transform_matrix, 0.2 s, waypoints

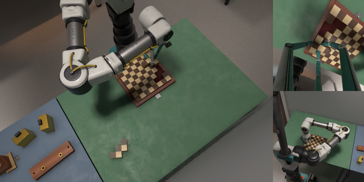R 345 -43 52, -1 0 -100, 0 -100 0, 31, tips 0 -29 200, 16 9 200, -17 8 201. Base. Camera 796 -373 961, -35 17 -92, 57 82 -7
matrix: 1.000 -0.002 -0.011 0.345 -0.002 -1.000 0.002 -0.043 -0.011 -0.002 -1.000 0.052; gripper: 0.031; thumb: 0.000 -0.029 0.200; index: 0.016 0.009 0.200; middle: -0.017 0.008 0.201
base: 0.000 0.000 0.000

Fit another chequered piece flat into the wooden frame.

matrix: 1.000 -0.002 -0.011 0.345 -0.002 -1.000 0.002 -0.043 -0.011 -0.002 -1.000 0.049; gripper: 0.017; thumb: 0.000 -0.021 0.198; index: -0.006 0.003 0.192; middle: 0.005 0.001 0.193
